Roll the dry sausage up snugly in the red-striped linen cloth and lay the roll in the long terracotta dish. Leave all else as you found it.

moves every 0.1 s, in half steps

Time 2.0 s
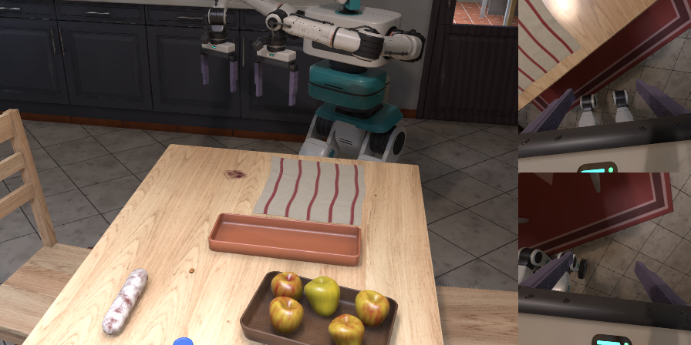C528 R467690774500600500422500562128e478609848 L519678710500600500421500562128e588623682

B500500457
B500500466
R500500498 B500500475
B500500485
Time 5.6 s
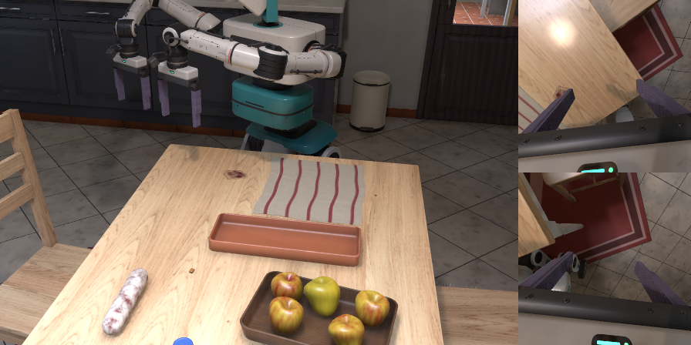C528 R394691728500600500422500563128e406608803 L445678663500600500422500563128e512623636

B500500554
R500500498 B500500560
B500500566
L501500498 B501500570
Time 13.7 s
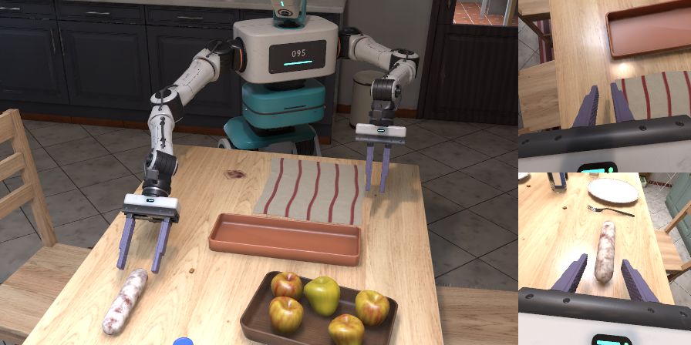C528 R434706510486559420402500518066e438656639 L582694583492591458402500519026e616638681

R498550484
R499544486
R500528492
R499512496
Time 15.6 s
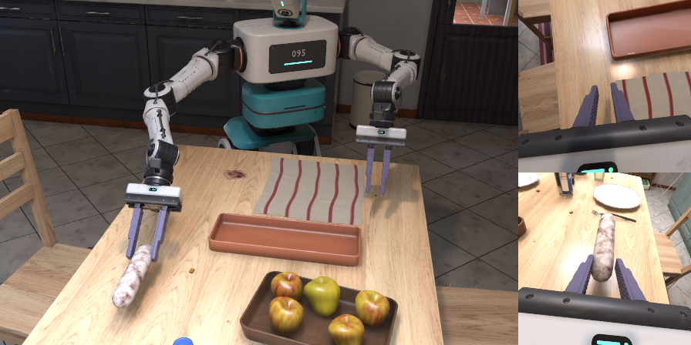C528 R437699513488558420401500515045e431653642 L583695583492589456402500519026e618639681

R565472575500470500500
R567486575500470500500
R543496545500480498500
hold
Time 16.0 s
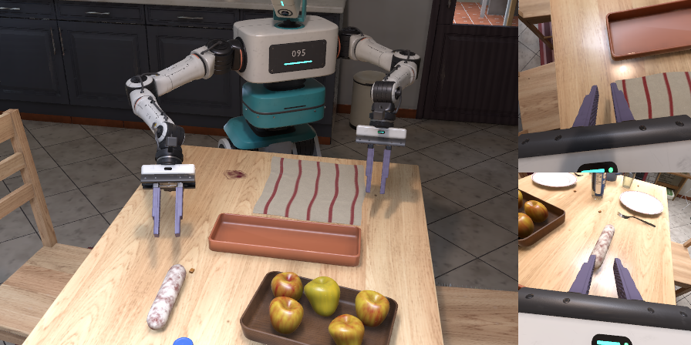C528 R450693529505558418400500494037e417650652 L582695583492589456402500519026e618639681

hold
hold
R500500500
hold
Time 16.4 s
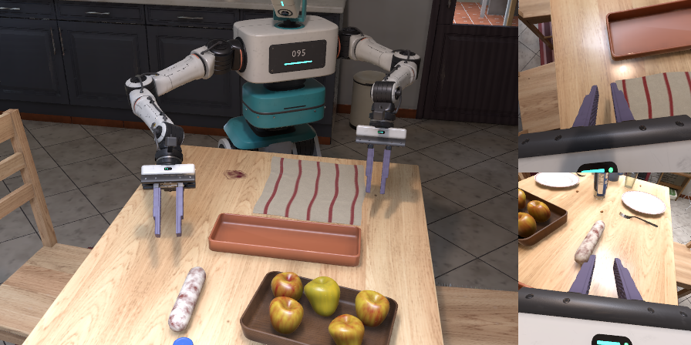C528 R450693529506558419400500493037e417650652 L582695583492590456402500519026e618639681

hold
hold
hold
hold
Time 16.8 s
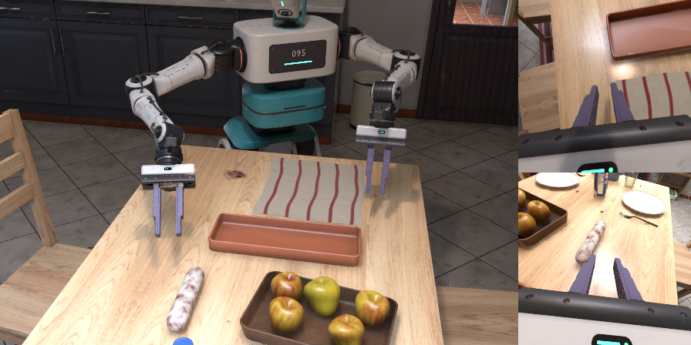C528 R450693529506558419400500493037e417650652 L582695583492590456402500519026e618639681

hold
hold
R515502486502506500533
R532506472504514499540
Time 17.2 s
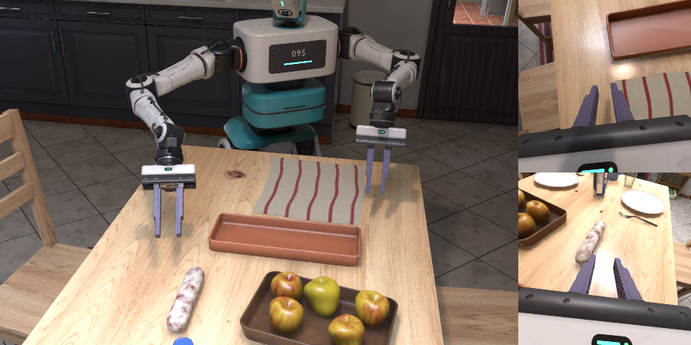C528 R451694527505558419400500495037e419651651 L582695583492589456402500519026e618639681

R546510460504520501540
R551512455506522501540
R548520452506522501540
R541528454504518501526
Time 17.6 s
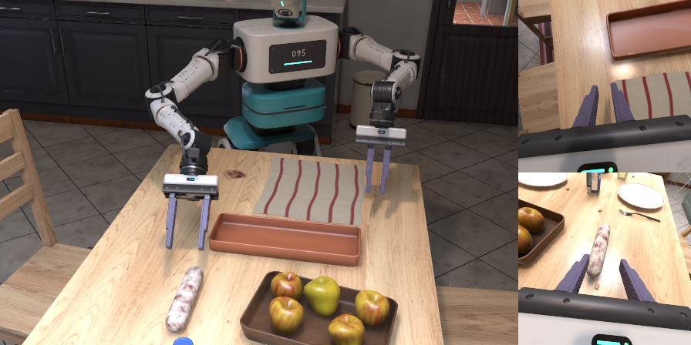C528 R462697518492562422400500510073e437654639 L583695583492590456402500519026e618639681

R523540460502512500500
R507550468500506500495
R498554474
R496550476500500500489
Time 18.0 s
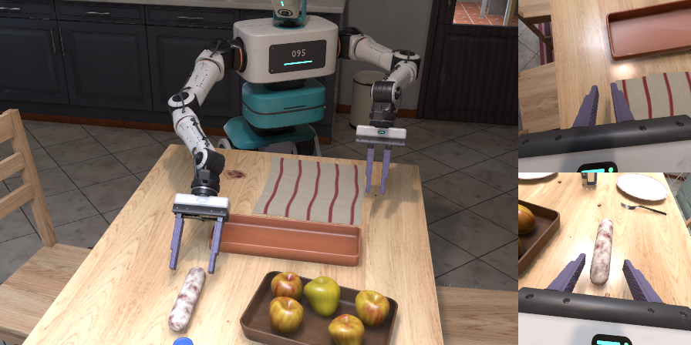C528 R465707510488563423401500516078e453657634 L582695583492590456402500519026e618639681

R497544480
R496536484
R498522492
R500506498
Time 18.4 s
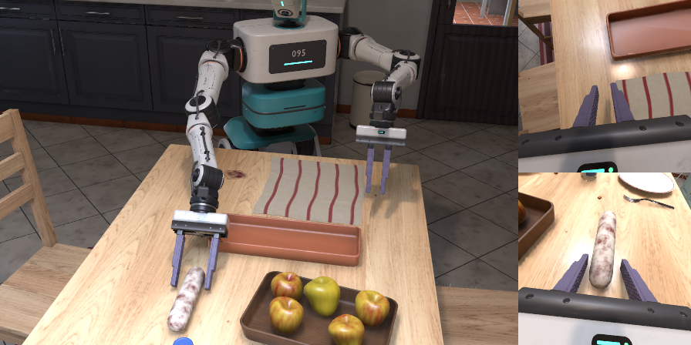C528 R464715507488563423401500516067e464658632 L583695583492590456402500519026e618639681

hold
R498500500500500500467
hold
hold
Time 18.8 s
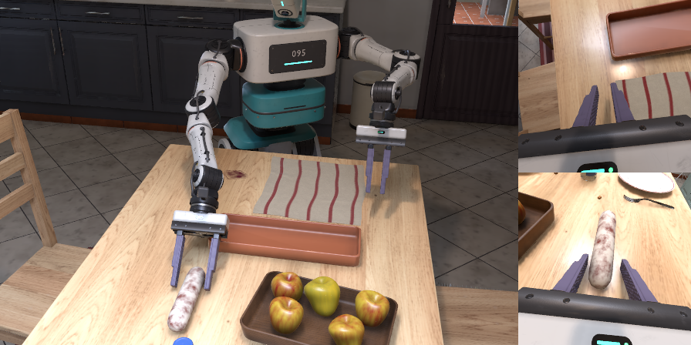C528 R464715507488563423401500516063e464659632 L582695583492590456402500519026e618639681

hold
hold
hold
hold
hold
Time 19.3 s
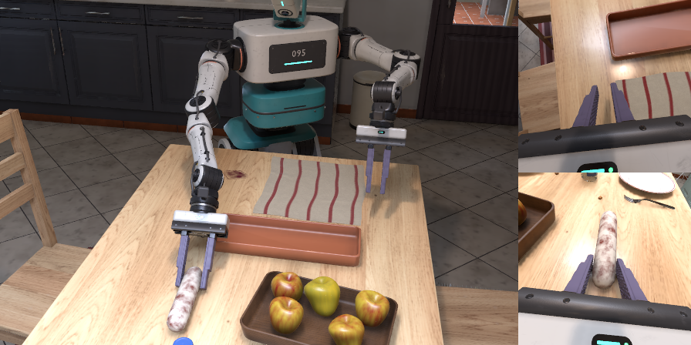C528 R464714507488563423401500515047e464659632 L583695583492590456402500519026e618639681

R499478502
R499452504
R503426505 L500498500
R504414509e451468503
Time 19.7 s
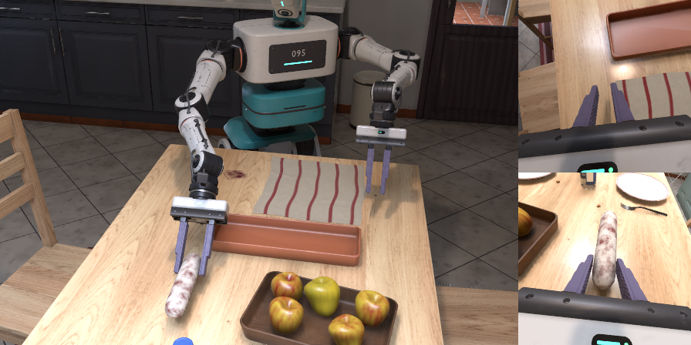C528 R464704508488564424401500516047e457656633 L583695582492590456402500519026e618639681

R507410513498498500500e452462505
R511414520498494500500
R521424536498486500500
R533434552498480500500
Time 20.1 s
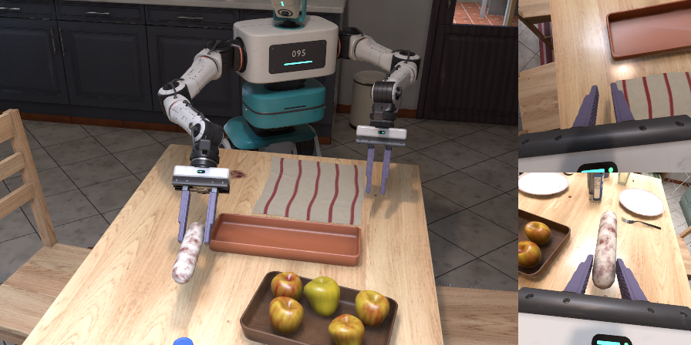C528 R468686515493563423400500509047e445649635 L583695582492590456402500519026e618639681

R545456568498472500500
R555476579500466498500
R557492585500464498500
R559498587500464500500
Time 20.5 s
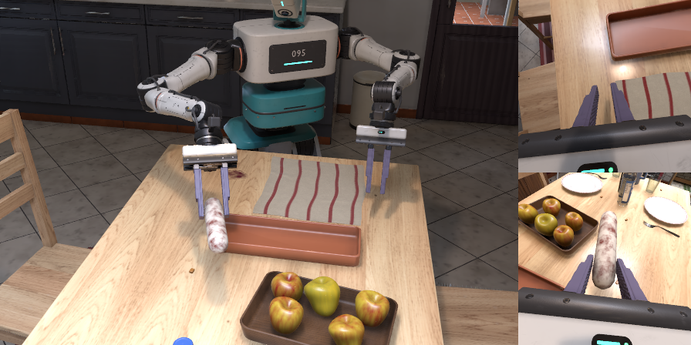C528 R478682530510563423401500487047e429649643 L583695582492590456402500519026e618639681

R561500586500464500500
R561500586500462498500e453494538
R560500589498462499500e457490537
R558504589498464500500e465492533
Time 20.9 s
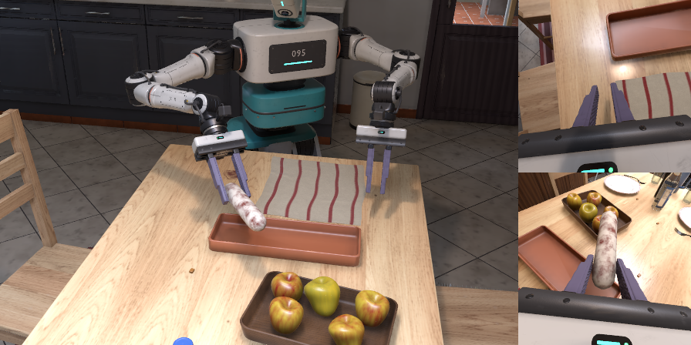C528 R492682552533563430409500458047e418648651 L582695582492590456402500519026e618639681

R560506589500464500500e470492530
R560506589500462498500
R558506591500462498500
R558508591500464498500
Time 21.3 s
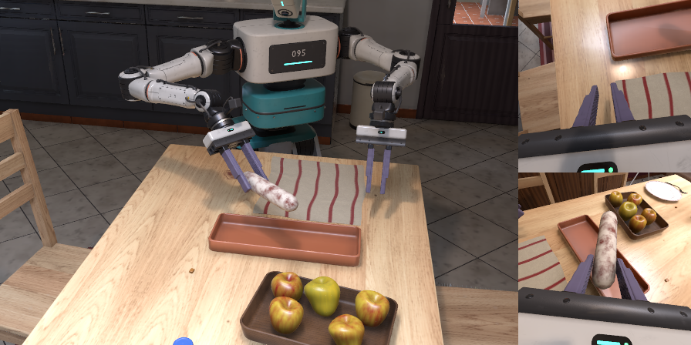C528 R503684570549563440422500437047e412646657 L583695583492590456402500519026e618639681

R558510591500464498500
R558512589500464498500
R556514592500464498500
R554518592500464500500
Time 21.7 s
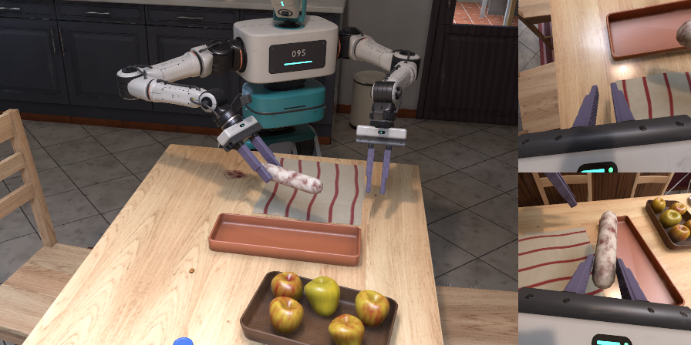C528 R517688593565563458445500416047e410646661 L583695582492590456402500519026e618639681

R554518592500464500500
R554520592500464498500
R552520591500464498500
R549520585500466498500
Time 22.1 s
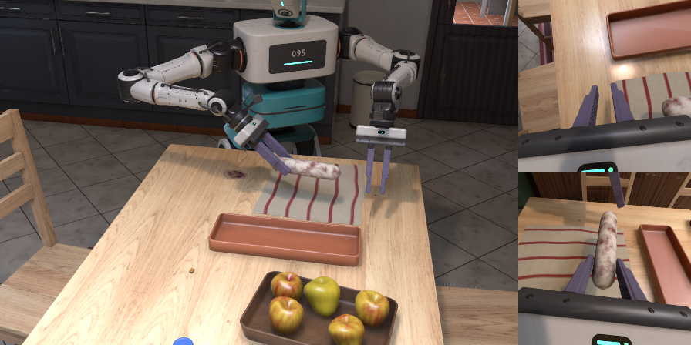C528 R528692613574563477470500405047e410648660 L583695583492590456402500519026e618639681

R538514567500474498500
R528510549500482498500
R515504527500490500500
hold
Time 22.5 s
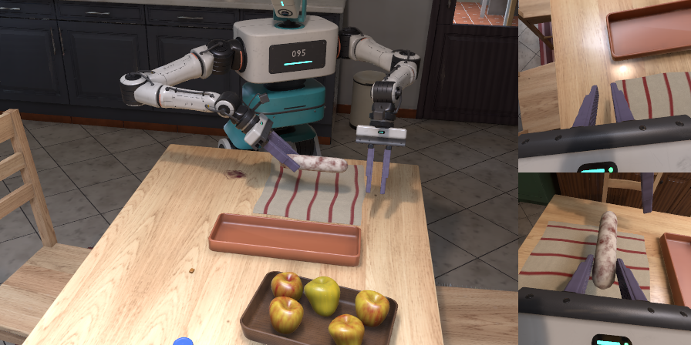C528 R533695622576564486481500402047e412650658 L583695583492590456402500519026e618639681

R500498500500500498500
hold
hold
R500522500
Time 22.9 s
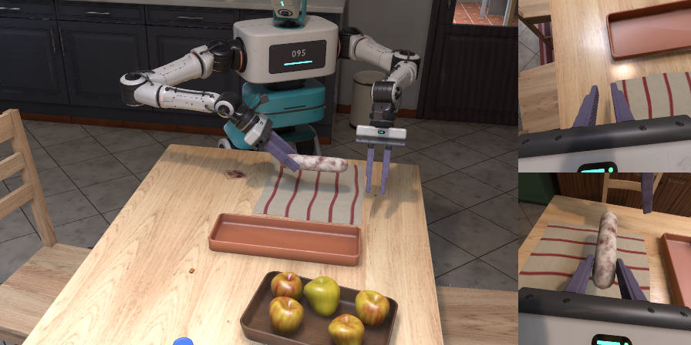C528 R533695621576563485481500402047e412650658 L583695583492590456402500519026e618639681

R500548498500500498500e502504500
R500566500
R500570498
R500562500
